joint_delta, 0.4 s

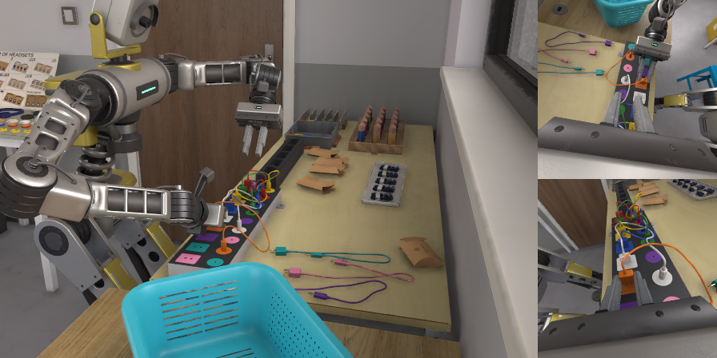R joints 50 73 -83 123 -53 33 -80, 310 -116 812, 2 87 -50, 100 -2 0, 22. L joints 87 44 -83 118 -75 56 -22, 373 5 949, -2 -67 -75, -100 3 0, 22. Torso joints 333. Base. Camera 699 -1176 1320, -22 91 -34, 97 23 0

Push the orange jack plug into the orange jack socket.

R486494497485500496483478 L500499500497502501498500 B500500500
